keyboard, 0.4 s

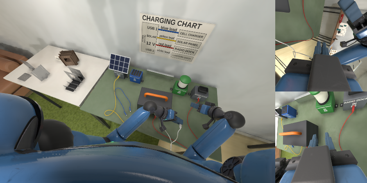R 373 609 279, -21 74 64, 94 33 -8, 28. L 256 620 175, 85 49 -22, 46 -87 -16, 6. Base. Camera 830, 0 84 54, 100 0 0

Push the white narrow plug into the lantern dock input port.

R> a3 r5 w7 i1 q3 j4 L> d32 r27 w114 i9 q2 l1 x6
